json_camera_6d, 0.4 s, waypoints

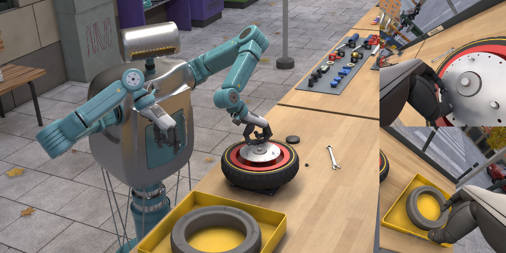R -67 63 1590, 8 89 44, 72 26 -65, 32, tips 16 15 124, 15 79 126, 6 44 74. L 244 65 1883, 8 90 44, -95 21 -24, 5, tips 18 -31 107, 18 -59 108, 6 -43 74. Base. Camera 1020, -8 -90 -44
{"right": {"position": [-0.067, 0.063, 1.590], "rotation": [0.694, -0.365, 0.620, 0.715, 0.256, -0.650], "gripper": 0.032, "thumb": [0.016, 0.015, 0.124], "index": [0.015, 0.079, 0.126], "middle": [0.006, 0.044, 0.074]}, "left": {"position": [0.244, 0.065, 1.883], "rotation": [0.310, 0.394, -0.865, -0.947, 0.207, -0.245], "gripper": 0.005, "thumb": [0.018, -0.031, 0.107], "index": [0.018, -0.059, 0.108], "middle": [0.006, -0.043, 0.074]}, "base": [0.000, 0.000, 0.000]}

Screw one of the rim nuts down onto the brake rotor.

{"right": {"position": [-0.067, 0.062, 1.590], "rotation": [0.695, -0.365, 0.620, 0.715, 0.255, -0.651], "gripper": 0.031, "thumb": [0.016, 0.015, 0.124], "index": [0.015, 0.079, 0.126], "middle": [0.006, 0.044, 0.074]}, "left": {"position": [0.247, 0.065, 1.882], "rotation": [-0.577, 0.403, -0.710, -0.813, -0.200, 0.547], "gripper": 0.000, "thumb": [0.018, -0.037, 0.104], "index": [0.019, -0.054, 0.106], "middle": [0.006, -0.043, 0.069]}, "base": [0.000, 0.000, 0.000]}
